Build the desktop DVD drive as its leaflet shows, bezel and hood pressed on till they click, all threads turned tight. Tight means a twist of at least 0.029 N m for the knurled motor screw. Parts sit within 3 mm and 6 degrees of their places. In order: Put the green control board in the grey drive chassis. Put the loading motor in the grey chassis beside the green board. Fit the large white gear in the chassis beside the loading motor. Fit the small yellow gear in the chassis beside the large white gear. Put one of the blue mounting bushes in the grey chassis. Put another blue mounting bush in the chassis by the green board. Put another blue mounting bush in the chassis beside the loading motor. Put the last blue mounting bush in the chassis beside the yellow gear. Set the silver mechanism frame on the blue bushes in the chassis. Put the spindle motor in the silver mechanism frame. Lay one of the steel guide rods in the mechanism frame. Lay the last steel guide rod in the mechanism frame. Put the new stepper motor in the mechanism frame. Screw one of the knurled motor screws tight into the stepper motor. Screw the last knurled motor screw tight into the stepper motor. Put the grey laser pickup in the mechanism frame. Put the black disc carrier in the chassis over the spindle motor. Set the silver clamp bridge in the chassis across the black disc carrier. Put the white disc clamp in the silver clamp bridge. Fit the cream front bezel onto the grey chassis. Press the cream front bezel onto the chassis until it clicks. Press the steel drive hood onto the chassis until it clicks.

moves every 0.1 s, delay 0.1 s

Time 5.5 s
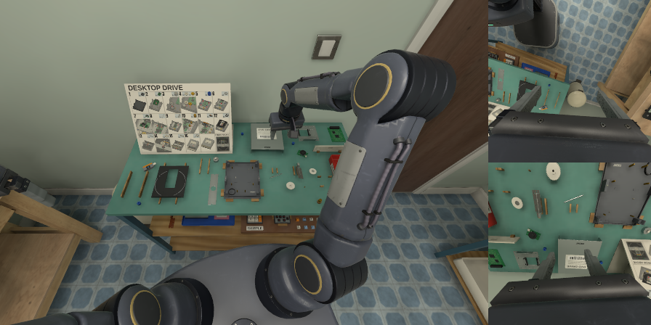C555 R537646383498598520401500487057e554543309 L378603291500600500403500476110e419533226 E485554

R546514527505502500500
R546514527505502500500
R547514527505503500500
R547515526505503500500
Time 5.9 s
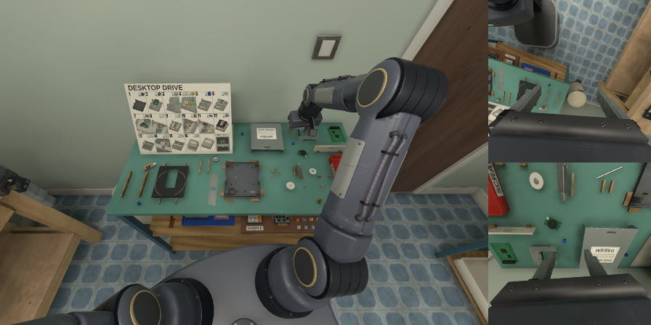C555 R560653396498596527400500491057e563552318 L378603291500600500403500476110e419533226 E485554

R545514526505502500500
R547514527505502501500
R547514527505503501500
R546514527505503500500
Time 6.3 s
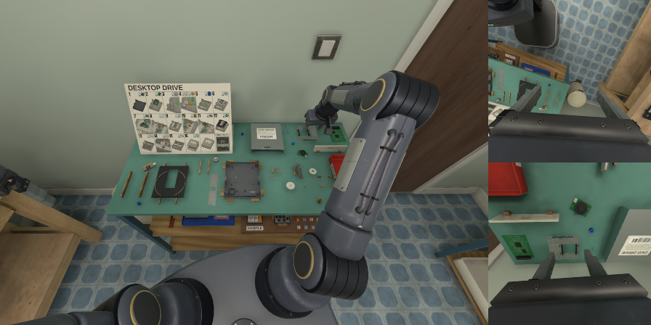C555 R579659407498594533400500494057e572563324 L378603291500600500403500476110e419533226 E485554

R545514527505502500500
R545514526505502500500
R546514526505503500500
R544513526505503500500
